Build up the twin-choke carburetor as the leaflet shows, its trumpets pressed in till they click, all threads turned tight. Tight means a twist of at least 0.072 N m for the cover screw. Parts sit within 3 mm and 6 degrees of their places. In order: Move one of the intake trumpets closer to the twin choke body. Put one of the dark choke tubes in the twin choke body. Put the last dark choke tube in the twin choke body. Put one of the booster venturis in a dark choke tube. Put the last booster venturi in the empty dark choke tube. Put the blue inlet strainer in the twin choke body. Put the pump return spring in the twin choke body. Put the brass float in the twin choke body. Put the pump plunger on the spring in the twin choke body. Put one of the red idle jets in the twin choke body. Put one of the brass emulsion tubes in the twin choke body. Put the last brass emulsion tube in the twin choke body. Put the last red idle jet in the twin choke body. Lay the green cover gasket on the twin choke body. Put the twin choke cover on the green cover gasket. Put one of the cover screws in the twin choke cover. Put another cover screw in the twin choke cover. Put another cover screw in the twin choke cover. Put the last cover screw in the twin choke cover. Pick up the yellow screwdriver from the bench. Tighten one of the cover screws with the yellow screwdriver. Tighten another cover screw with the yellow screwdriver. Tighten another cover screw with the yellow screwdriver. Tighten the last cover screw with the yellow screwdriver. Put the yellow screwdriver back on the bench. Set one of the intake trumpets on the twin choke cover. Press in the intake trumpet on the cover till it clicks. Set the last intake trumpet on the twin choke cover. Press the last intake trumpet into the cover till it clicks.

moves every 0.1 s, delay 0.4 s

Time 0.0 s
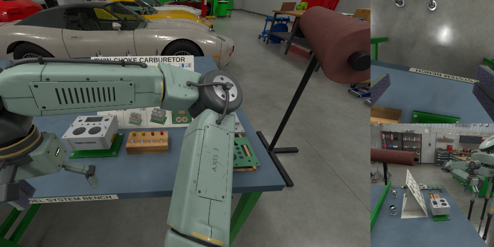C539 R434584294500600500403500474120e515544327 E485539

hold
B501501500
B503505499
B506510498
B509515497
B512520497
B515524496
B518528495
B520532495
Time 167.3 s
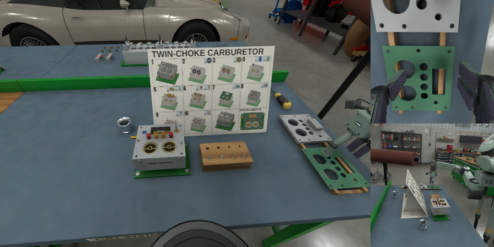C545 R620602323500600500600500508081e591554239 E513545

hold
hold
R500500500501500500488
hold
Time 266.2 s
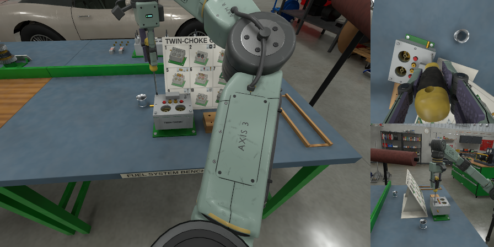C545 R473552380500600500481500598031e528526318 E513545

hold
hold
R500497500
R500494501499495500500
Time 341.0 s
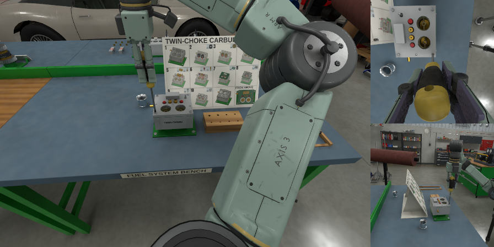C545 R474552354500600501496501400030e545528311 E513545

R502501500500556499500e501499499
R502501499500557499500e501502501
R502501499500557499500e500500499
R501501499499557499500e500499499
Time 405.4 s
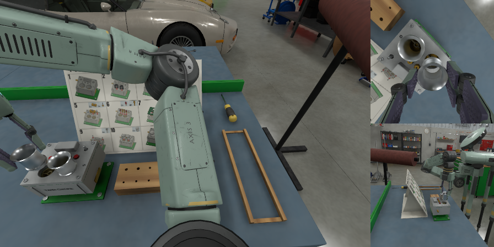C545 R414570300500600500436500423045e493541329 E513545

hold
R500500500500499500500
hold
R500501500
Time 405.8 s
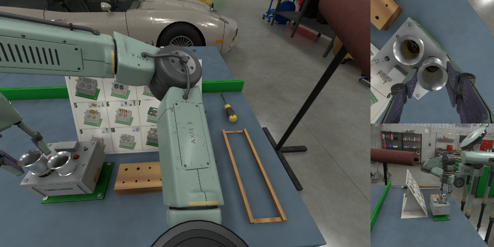C545 R414574300500600500436500423045e494542330 E513545

hold
R500503501
R500505501
R500506500
R500506500
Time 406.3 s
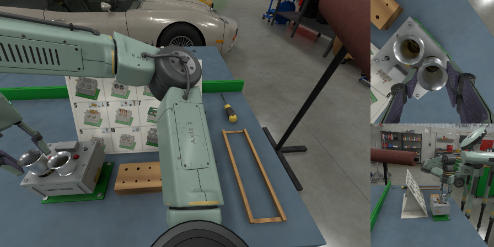C545 R414574300500600500437500422045e494542330 E513545

R500505500
R500505500
R500503500
hold
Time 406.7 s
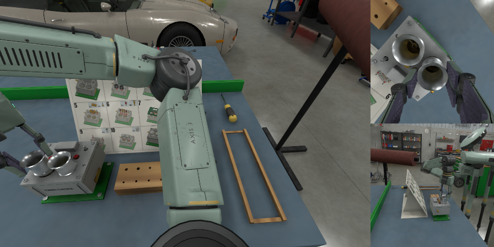C545 R414576300500600500437500422045e494543330 E513545

hold
R500501500500500500510
R500501500500500500508
hold
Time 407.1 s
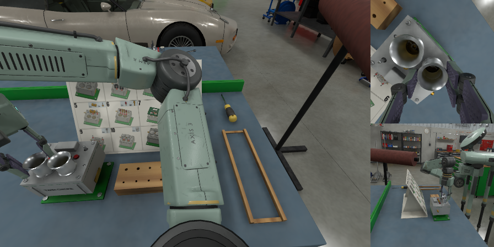C545 R414578300500600500437500422045e494544331 E513545

R500500500
hold
hold
R500497500
R500493500
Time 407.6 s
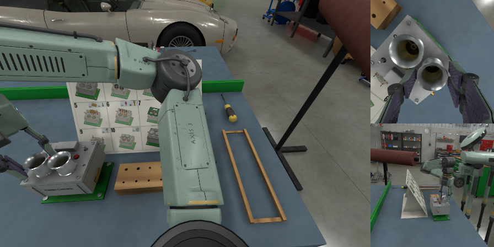C545 R414578300500600500437500422053e494544331 E513545

R500490500
R500490500
R500493500
hold
hold
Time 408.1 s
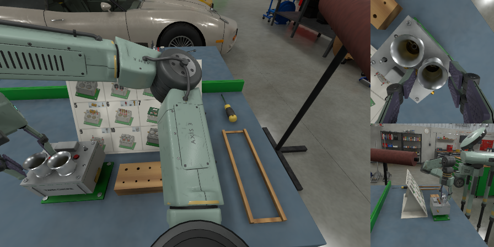C545 R414576300500600500437500423053e494543330 E513545

R500500500500500500477
hold
hold
hold
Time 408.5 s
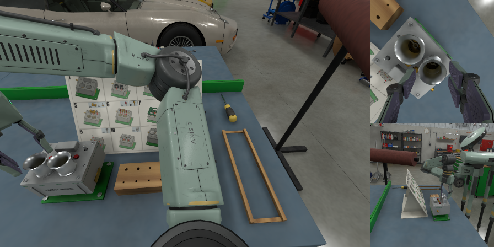C545 R414573300500600500437500422053e494542330 E513545

hold
hold
hold
R500502500
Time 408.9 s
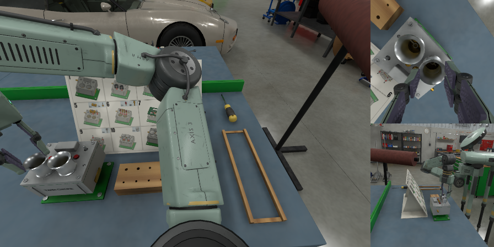C545 R414573300500600500437500422031e494542330 E513545

R500504500
R500505500
R500505500
R500507500
R500510500
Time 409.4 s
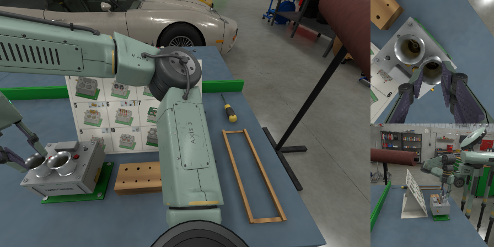C545 R414574300500600500437500422030e494543330 E513545

R500512500
R500513500
R499515500
R499516500
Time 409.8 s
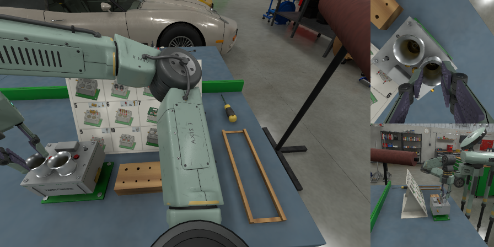C545 R414575300500600500437500423030e494543330 E513545

hold
hold
R500512500
R500508500
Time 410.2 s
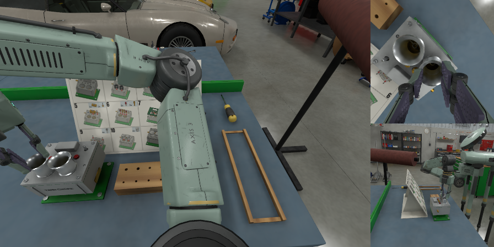C545 R414575300499600501437500423030e493544331 E513545

R500504500
R499501500
R499498500
R500497500500500500525e501495498
R500497500
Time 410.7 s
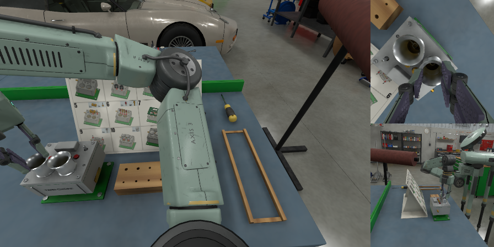C545 R414574300500600500437500423030e494543330 E513545

hold
hold
hold
hold
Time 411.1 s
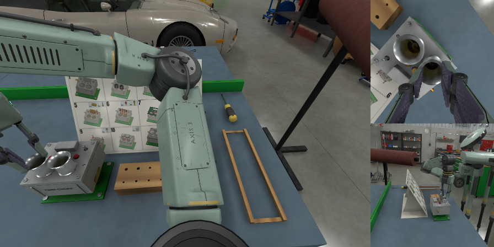C545 R414574300500600500437500422031e494543330 E513545

R500501500
R500504500
R500508500
R500508500
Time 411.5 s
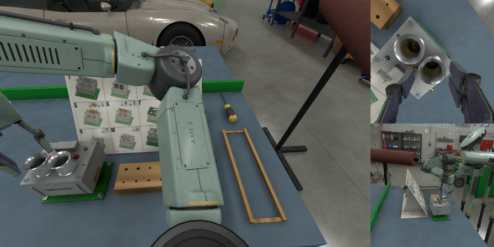C545 R414573300500600500437500422055e494542330 E513545

R500506500
hold
hold
R500501500500500500485
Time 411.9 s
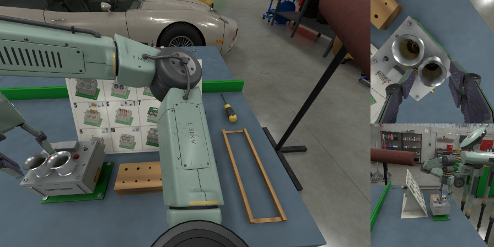C545 R414576300500600500437500422055e494543330 E513545

hold
hold
hold
hold
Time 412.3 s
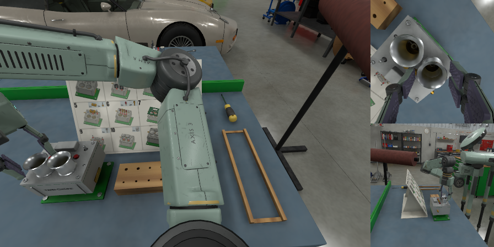C545 R414577300500600500437500423055e494544330 E513545

hold
hold
R500500499500500500490
hold
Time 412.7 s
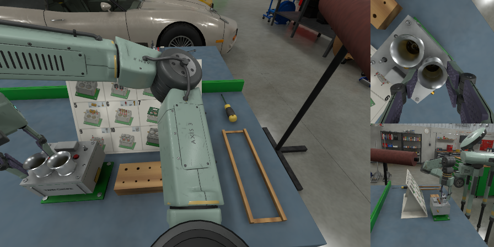C545 R414577300500600500437500423045e494544330 E513545

R500499499
R500498500
hold
hold
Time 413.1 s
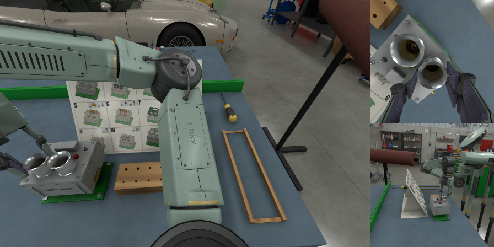C545 R414577300500600500437500423045e494544330 E513545

R500498499500500500510
hold
hold
hold
R500495501
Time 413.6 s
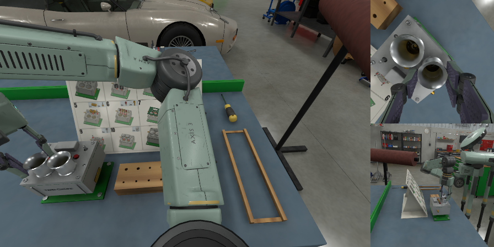C545 R414577300500600500437500423046e494544330 E513545

R500486500
R503478498
R507472496
R516470491
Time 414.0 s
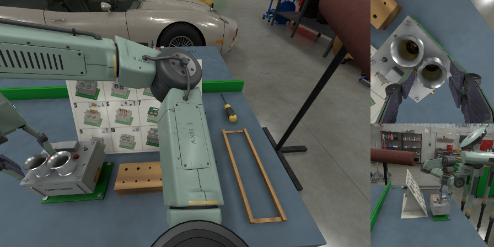C545 R414576300500600500437500423055e494543330 E513545

R527470484e517484494
R533475480e522485494
R532480481
R526486485
